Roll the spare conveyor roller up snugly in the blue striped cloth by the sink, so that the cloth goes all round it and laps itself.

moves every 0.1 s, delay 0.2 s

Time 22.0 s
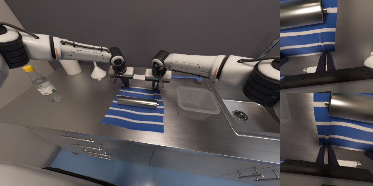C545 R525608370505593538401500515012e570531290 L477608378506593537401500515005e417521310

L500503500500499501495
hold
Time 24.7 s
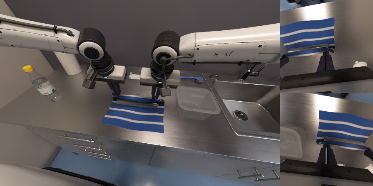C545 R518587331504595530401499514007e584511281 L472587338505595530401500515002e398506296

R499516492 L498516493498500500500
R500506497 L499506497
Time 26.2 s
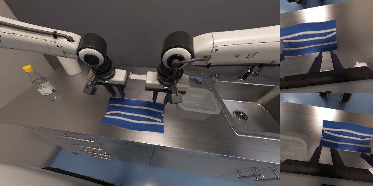C545 R523585321504597526401500515037e589509278 L474588336505594534401500515036e399505296

R530474481 L520505517517500497500
R528476482 L519505517517500497511
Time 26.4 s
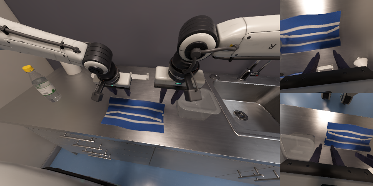C545 R530578317503597526401499515037e596506273 L478589340506588546401499515069e403505298

R517485489e513493484 L519505517517500497500
L519505517517500497512
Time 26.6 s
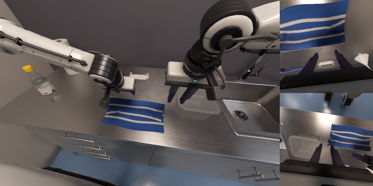C545 R536573313503597526401499515037e602505268 L483591344508582557401499515081e407505301

L519505517518500497500e528513516
L519504517518500497511e529515515
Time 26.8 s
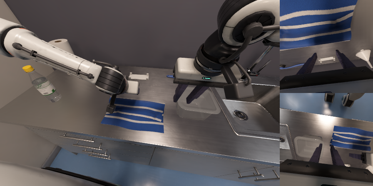C545 R539570311503597526401499515037e606503264 L487592348510573567401500515093e412507304

L520504517517501497500
L519506516516501497504e523529513
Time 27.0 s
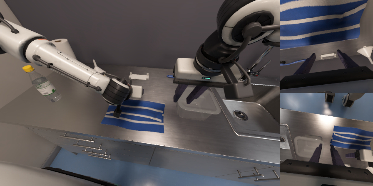C545 R539570311504597526401500515037e606503264 L491593351511564576401500515104e418511307

L514514514513500498500e515539512
R500500500 L509521510508500499500e508538509
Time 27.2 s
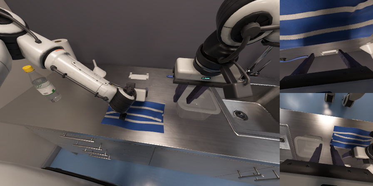C545 R539570311504597525401500515037e605503264 L495594355513553584401500515110e424515310

L504515506
hold
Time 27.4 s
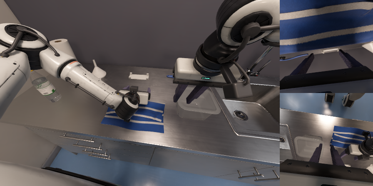C545 R539570311504597525401500515037e605503264 L498598358513546588401500515110e428523313

hold
hold
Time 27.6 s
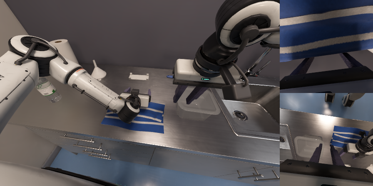C545 R539571311504597525401500515037e606503264 L499601359513544589401500515110e430529314

L500510501e499514500
L500519499e496525501
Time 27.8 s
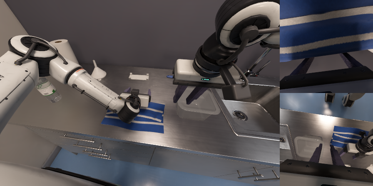C545 R539571311504597525401500515037e606503264 L499601359513544589401500515110e429529314

L498515490497500500500
L496506479494500501500
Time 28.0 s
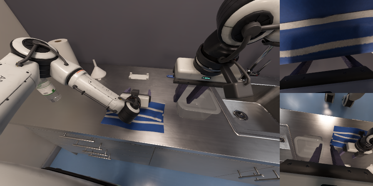C545 R539570311504597526401500515037e606502264 L499603359513545589401500515110e429530314

L496503471492500501500
L495501470491500501500e496493499
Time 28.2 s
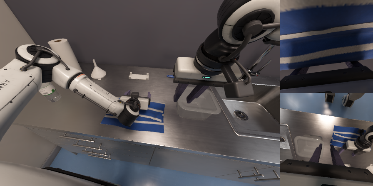C545 R539570311504597526401500515037e606503264 L498605356513547587401500515110e428535314

L495499470490500502500e497491499
L495496470490500502500e496489499
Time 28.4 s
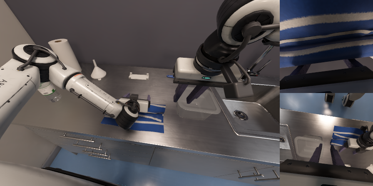C545 R539570311504597526401500515037e606503264 L498606351513551585401500515110e427534314

L495495470490500502500e495489499
L495494470490500502500e497492498
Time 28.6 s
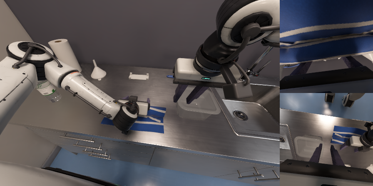C545 R539570311504597525401500515037e606503264 L496605343512559580401500515110e426532314

L496493470488500502500e493489498
L496492470485500502500e493486496
